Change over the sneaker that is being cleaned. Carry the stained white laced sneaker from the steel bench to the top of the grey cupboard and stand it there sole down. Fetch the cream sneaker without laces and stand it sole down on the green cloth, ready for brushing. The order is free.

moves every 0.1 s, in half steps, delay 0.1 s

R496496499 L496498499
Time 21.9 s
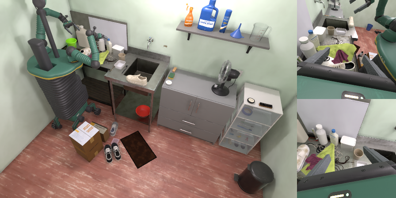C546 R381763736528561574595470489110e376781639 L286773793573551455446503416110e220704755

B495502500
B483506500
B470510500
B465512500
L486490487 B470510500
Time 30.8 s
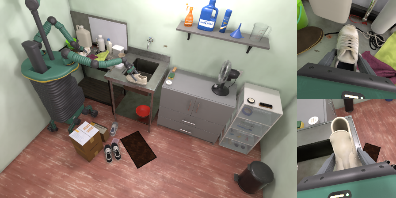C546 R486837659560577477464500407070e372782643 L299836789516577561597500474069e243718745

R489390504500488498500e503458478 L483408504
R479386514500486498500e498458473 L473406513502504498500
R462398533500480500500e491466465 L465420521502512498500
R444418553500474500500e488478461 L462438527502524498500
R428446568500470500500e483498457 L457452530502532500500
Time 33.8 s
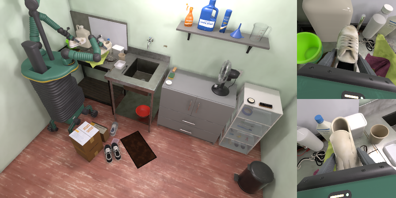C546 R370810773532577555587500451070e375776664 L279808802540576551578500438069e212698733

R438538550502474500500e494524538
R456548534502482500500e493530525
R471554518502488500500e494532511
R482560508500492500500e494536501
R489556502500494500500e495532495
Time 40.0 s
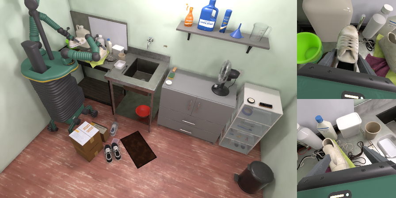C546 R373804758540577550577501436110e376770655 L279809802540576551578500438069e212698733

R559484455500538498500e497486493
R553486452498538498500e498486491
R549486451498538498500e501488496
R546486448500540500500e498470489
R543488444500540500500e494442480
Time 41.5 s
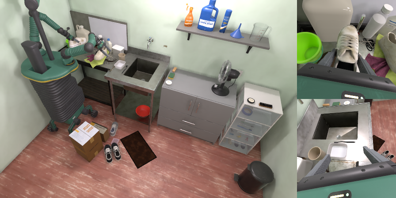C546 R399797712564576490484501401110e365733642 L279809802540576551578500438069e212698733

R492490431500538500500e470450498
R486490430500540500500e470452498
R482490431500540502500e474464497
R478490432498538502500e469460500
R475490433498538500500e469462500
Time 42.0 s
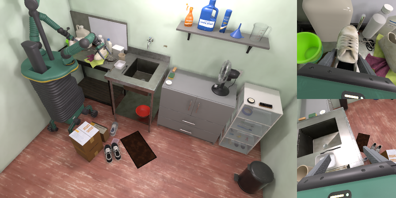C546 R396795693555576467448500415110e357722641 L279809802540576551578500438069e212698733

R471490434500538500500e472466498
R466492438500538500500e467462501
R465492443500536500500e471468502
R466492450500532500500
R472494461500524502500
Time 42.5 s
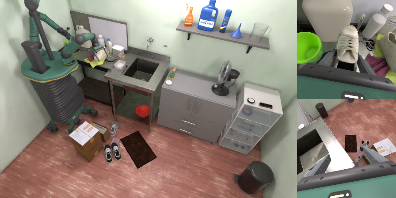C546 R388794680544576452425501433110e349713640 L279809802540576551578500438069e212698733

R481496473500518502500
R488496487
hold
hold
hold
B499500500
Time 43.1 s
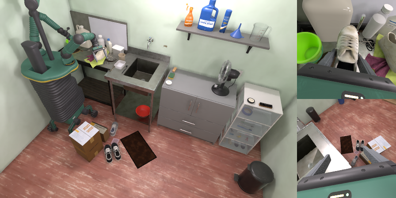C546 R386794677539577449420500440110e348713639 L279809802540576551578500438069e212698733

R498496498 B494500500
B488500500
B482500500
B476500500
B470501500
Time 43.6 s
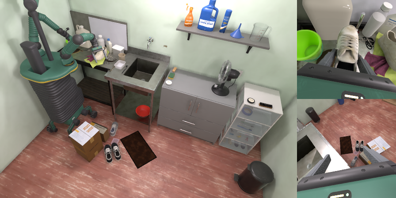C546 R383794670539577449420500440110e345713632 L276809795540576551578500438069e209698726

B464501500
B459501499
B454500499
B450500500
B445501500
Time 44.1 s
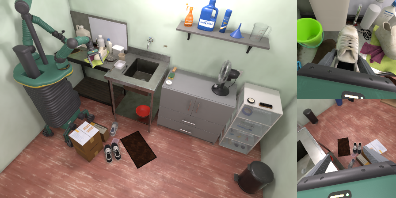C546 R375794650539577449420500440110e336713610 L268809776540576550578500438069e201698704

B441501499
B438501499
B435501500
B433501500
B431501499
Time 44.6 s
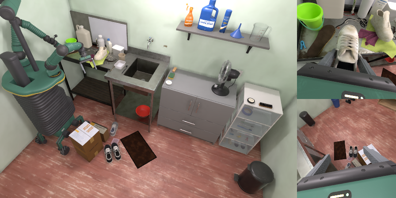C546 R363794619539577449420500440110e323713578 L256809745540576551578500438069e187698672

R497496497 B429501499
B428501499
B428501500
B428501500
B429501499
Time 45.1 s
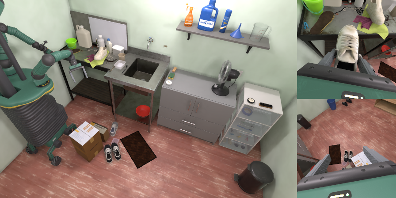C546 R348794581539577449420500440110e308713541 L241809708540576551578500438069e173698635

B430501499
B432501500
B434501500
B437501499
B440500499
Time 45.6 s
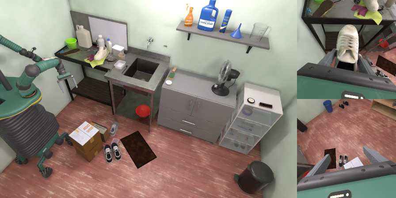C546 R333794546539577449420500440110e294713506 L227809673541576550578500437069e159698601

B444500499
B448501500
B452501500
B457501500
B463501500
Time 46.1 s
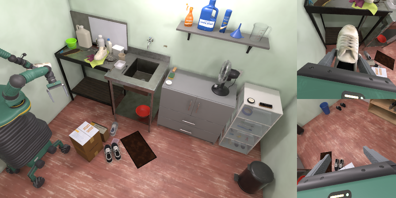C546 R321794517538577449420500440110e283713480 L215809643541576550578500437069e148698575

B469501499
B474500499
B479500500
B486500500
B492500500
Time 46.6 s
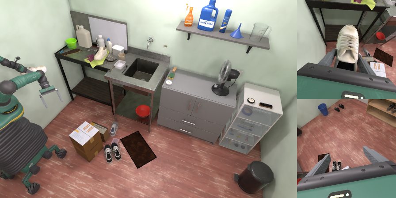C546 R316794504538577449420500440110e278713468 L210808631541576550578500437069e143698563

B496498500
B495490500
B489477500
B482465500
B477456500
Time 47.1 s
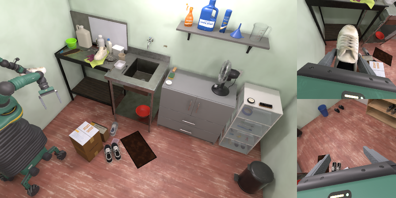C546 R319793500539576448420500440110e284713459 L213810627541576549578499437069e149698555

B474451500
B473449500
B474452500
B477459500
B483469499
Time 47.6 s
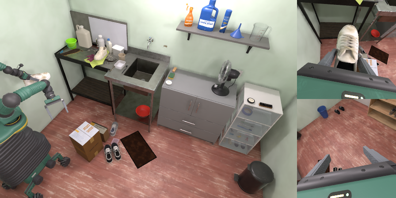C546 R341794474538577449420500441110e304713436 L236808601540576550578501437069e169698532

B490481499
R484490507498500498500 B496493500
B499497500
B501495500
B501490500
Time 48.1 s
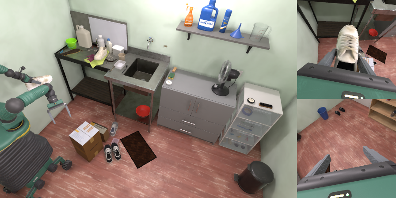C546 R345793469539576448420500441110e308712432 L240809596541576550578500437069e172698528

B501485500
B501480501
B501477501
B501474500
B501471500
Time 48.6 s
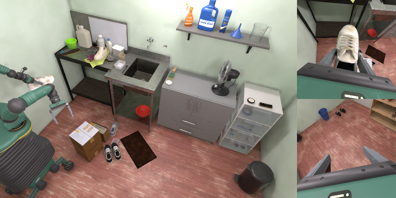C546 R355794466538577448420500441110e319713428 L249809592541576550578500437069e184698524

B501467501
B501463501
B502460500
B502457500
B502453501
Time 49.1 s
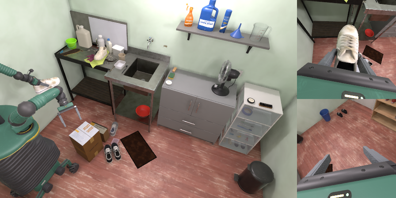C546 R373793459539576448420501440110e338713421 L267809586541576550578500437069e203698517

B502450501
B502447501
B502444501
B503441501
B503439501
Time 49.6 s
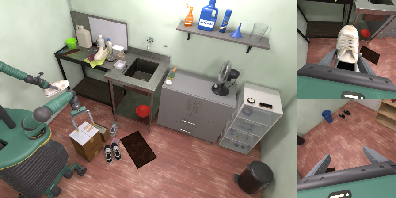C546 R404793449539576449420500440110e367713412 L297809575541576550578500438069e231698507

B503437501
B502435501
B502433501
B503432501
B503430501
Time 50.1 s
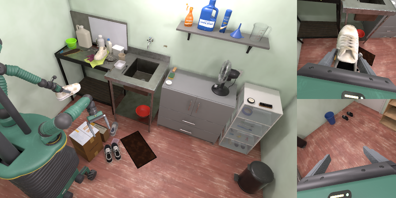C546 R439793438539576449420500440110e401713400 L331809563540576551578500438069e265698494

B503429501
B503428501
B503427501
B503426501
B503425501
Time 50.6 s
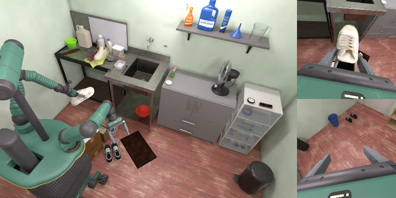C546 R473794426539576449420500439110e439713388 L365809552540576551579500438069e303698481

B503425501
B503425501
B503426501
B503426501
B503427501
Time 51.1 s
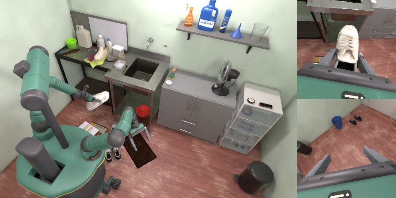C546 R516794412539577449421500439110e479713375 L408809537540576551579500438069e342698468

B503428501
B503429501
B503430501
B503431501
B503433501
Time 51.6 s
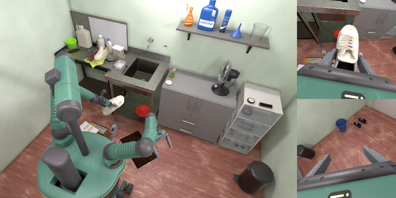C546 R550794402539577449421500439110e516713363 L441809526540576551579500439069e379698455

B503435501
B503438501
B503440500
B502442500
B502445501
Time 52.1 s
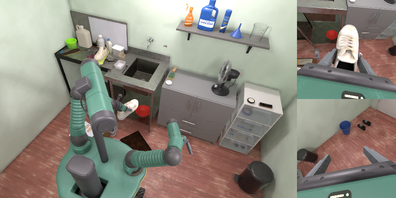C546 R583794391540577449421500439110e549712353 L475809516539576551579500439069e411698445

B502448501
B502450501
B502453501
B502457501
B502461500
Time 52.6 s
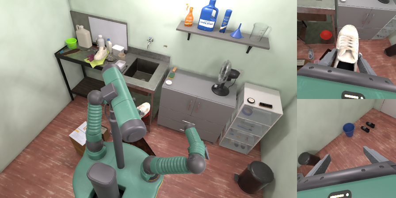C546 R612794382540577450421500438110e574712345 L503809506539576551579500439069e437698436

B501464500
B501467500
B501471501
B501475501
B501478500
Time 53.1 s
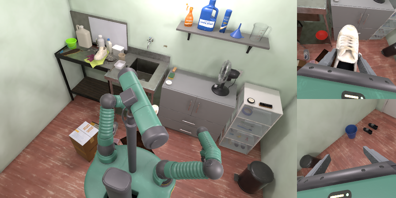C546 R627794377540577450421500438110e591712339 L518809501539576551580500439069e453698431

B501482500
B501487500
B501491500
B500494500
B500497500
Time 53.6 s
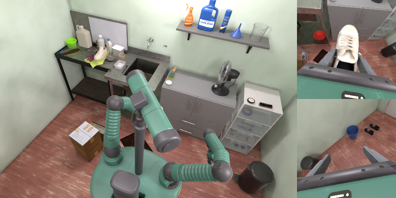C546 R635794375540577450421500438110e598712337 L525809499539576551580500439069e460698429

B504496500
B511491500
B517484501
B523478501
B529473501
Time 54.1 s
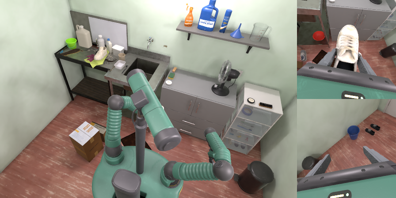C546 R640793379541576450422501438110e606713342 L530809502540576551580499439069e468698433

B534468500
B539464500
B543461501
B546458501
B548456501
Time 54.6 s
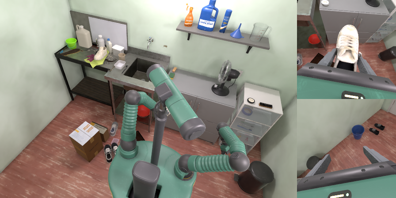C546 R666793392540577450422500438110e633713356 L556809515539576552580500440069e495698447

B550454501
B550453501
B550453501
B549454501
B548456501
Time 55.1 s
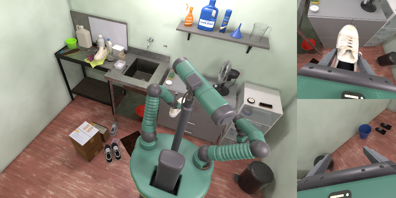C546 R704794411540577450422500438110e667713373 L593809534539576552580500440069e528698463

B545459501
B541462501
B537466501
B532470501
B527475501
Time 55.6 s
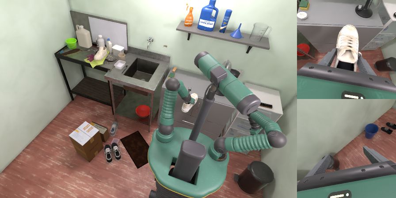C546 R730794426540577450422500437110e693712387 L619809549538576552580500440069e554698477

B521480500
B515486500
B508492500
B504498500
B508501500
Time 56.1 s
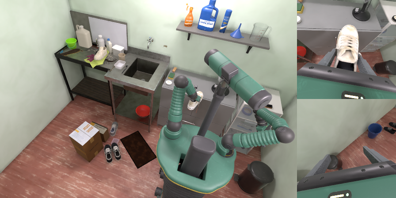C546 R739794431540577450422500437110e702712392 L628809553538577552580500440069e562698482

B518502501
B529502501
B539502501
B547502501
B554502501
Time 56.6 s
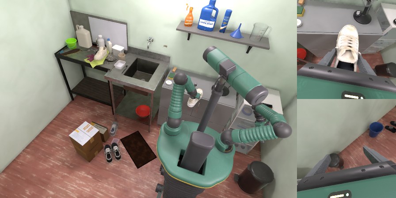C546 R742793445541577450422501437110e707713409 L630809567539576552580500441069e567698499

B560503501
B564504502
B566505502
B566504501
B564504501
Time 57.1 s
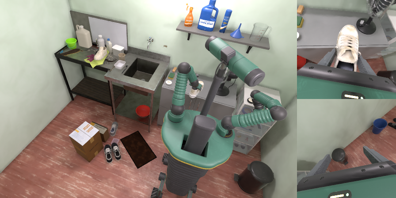C546 R752794479541577450423500437110e716713444 L640809600538576552581500441069e577698532

B561504502
B555503502
B548502501
B540502501
B531502501
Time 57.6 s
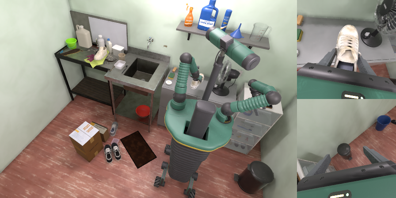C546 R760794509541576450423500436110e724713472 L647809630538576552581500441069e584698559

B521501500
B510501500
hold
hold
hold
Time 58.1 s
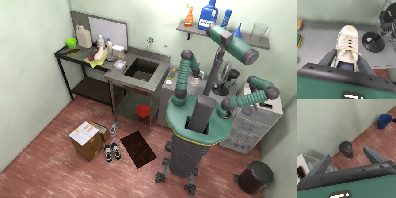C546 R762794516541576451423500436110e725712477 L649809637538576552581500442069e585698565

hold
hold
hold
hold
L497496497
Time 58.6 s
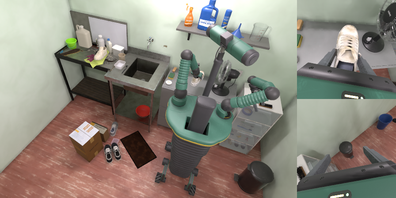C546 R762794517541577451423500436110e726713477 L649809637538576552581500442069e585698565

L497506514
L501520535
L506536559500498500500
L508550577500496500500
L508558586
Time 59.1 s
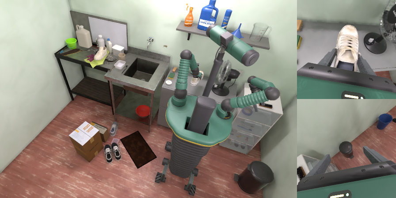C546 R762794516541577451423500436110e726713477 L650815646537577552582500442069e588706577

L508560588
L508566579502496498500
L504572568
L504570550
L501566535
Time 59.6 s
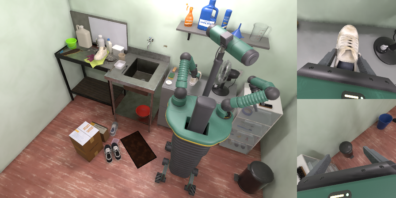C546 R762794516541577451423500436110e726713477 L653834667536577553583500444069e591725595

L500564520
L499564512
L499554506
L498540502500498500500
L498520498
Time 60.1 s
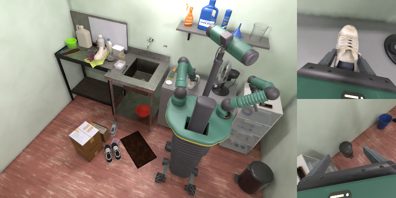C546 R762794516541577451423500436110e726713477 L653852672536577554583500444069e590740603

hold
hold
hold
R497496497
L498496498
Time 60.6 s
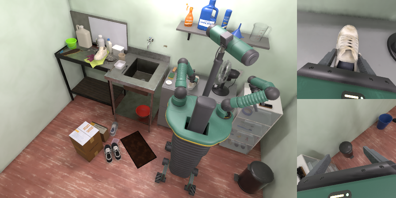C546 R762794516541577451423500436110e726713477 L653854672535577553583500445069e590741603

L498502498
L498506498
L496506499
L496506499
L498506498
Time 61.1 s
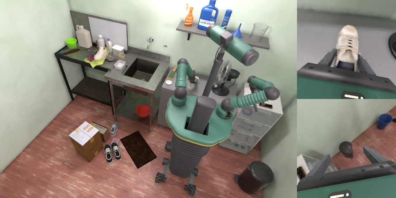C546 R762794516541577451423500436110e725712477 L653856672535577554584500445069e590744604

L498506498
L498510498
L498496500500500500500
hold
L498496500498500498500
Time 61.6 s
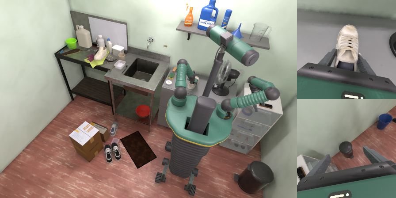C546 R762794516541577451423500436110e726713477 L654856672535576554584501445069e590744604

hold
hold
hold
L498498498498500500540
L498498498498502500540
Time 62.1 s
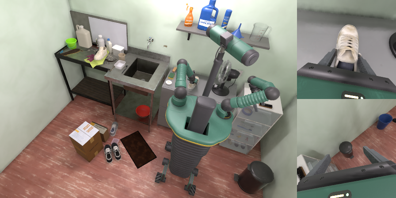C546 R762794516541577451423500436110e726712477 L654857672535576554584500445075e590744604

L496498499498502500535
hold
hold
hold
L498496498
L495486493
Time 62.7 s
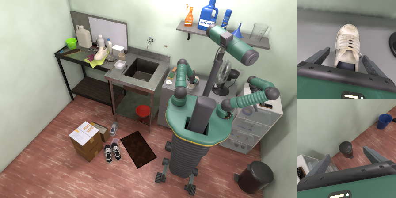C546 R762794516541577451423500436110e726713477 L654857672536577553583500444110e590744604

L490472488
L484452478
L478436469
L475422462
L472416459
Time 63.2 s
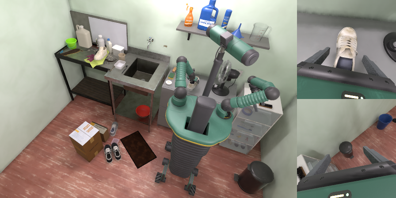C546 R762794516541576451423500436110e726713477 L650844666536577553583500444110e585731599

L470412459
L470412459
L472418459
L477426464500500500500
L482442471
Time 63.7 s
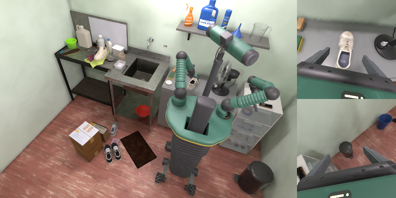C546 R762794516541577451423500436110e726713477 L642821655536576554583500444110e580712584

L486458481
L490476490
hold
L497498497
hold
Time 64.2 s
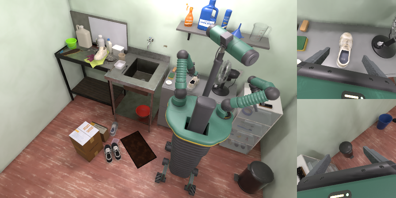C546 R762794516541577451423500436110e726713477 L641817654536577553583500444110e580707579

hold
hold
hold
hold
hold
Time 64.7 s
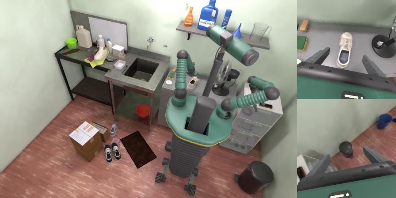C546 R762794516541577451423500436110e726713477 L641817653536577553583500444110e580707579

hold
hold
hold
hold
hold
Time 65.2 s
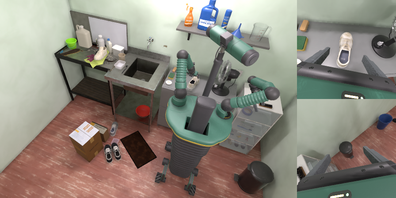C546 R762794516541577451423500436110e726713477 L641817653536577553583500444110e580707579

done
